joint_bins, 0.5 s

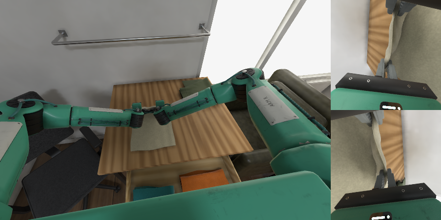R joints 83 18 -121 95 15 -66 24, 694 -55 867, 83 0 -56, 56 1 83, 10. L joints 78 23 -115 96 12 -66 18, 693 72 865, 83 -1 -57, -57 1 -83, 9. Torso joints 686. Base. Head -9 49. Camera 134 -11 1474, 65 -10 -75, -15 -99 0

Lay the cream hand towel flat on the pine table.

120 120 129 96 124 148 126 12 121 119 130 97 124 147 126 13 127 128 128 128 128 128
